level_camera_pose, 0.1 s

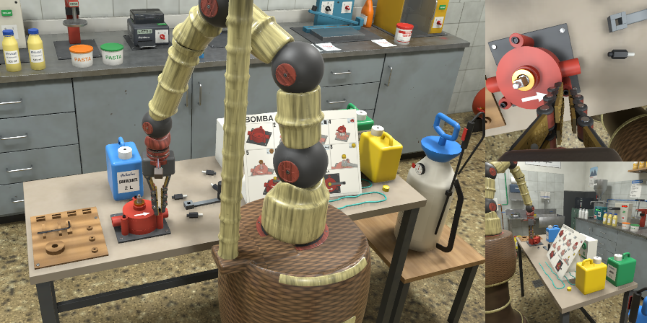R -196 927 1324, 0 100 0, 98 0 19, 7. Base. Camera 1012, 3 50 87, 100 -6 0
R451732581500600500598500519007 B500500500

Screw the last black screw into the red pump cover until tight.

R451732581500600500594500465000
